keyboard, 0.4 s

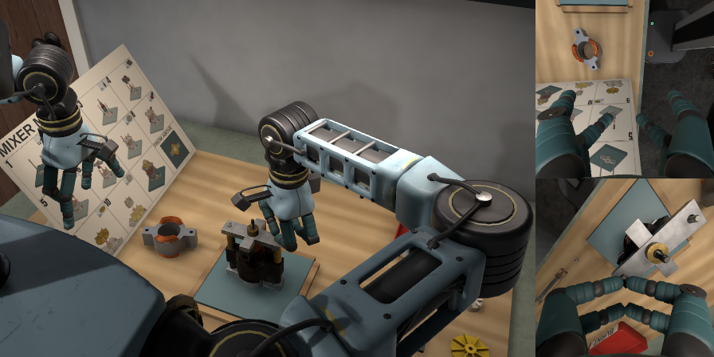R 24 636 611, 0 100 0, -40 0 92, 2, tips 19 -9 109, 19 9 108, -19 7 108, -19 -7 107. L -314 569 654, 1 100 -1, -39 0 -92, 112, tips 19 64 132, 19 -71 129, -19 -24 131, -19 24 131. Base. Camera 780, -1 64 77, 100 1 0

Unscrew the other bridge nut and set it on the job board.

R> a3 s15 e49 z8 thumb 0 -2 0 index 0 1 0 middle 0 3 1 ring 0 -3 1
